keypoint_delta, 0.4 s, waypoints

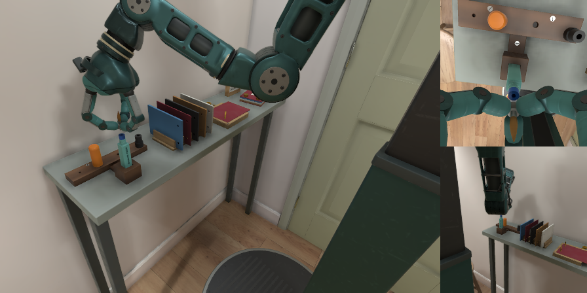R -194 276 458, 0 100 -1, 86 0 51, 8, tips 0 -12 135, 10 6 135, -10 6 135. Base. Camera 412, 4 55 83, 100 -8 0

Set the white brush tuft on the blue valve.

R495506501514501503501500496t500504498i494496495m507496495
